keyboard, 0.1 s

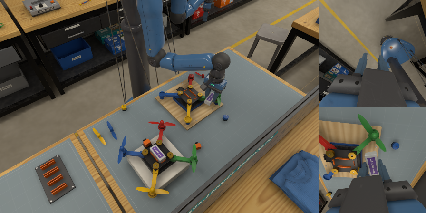R 253 800 694, 0 100 0, 80 0 -60, 31. L 326 810 1458, 0 100 0, -20 0 -98, 33. Base. Camera 1720, 0 78 62, 100 0 0

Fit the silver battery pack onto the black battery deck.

R> a9 r1 w7 q8 x31
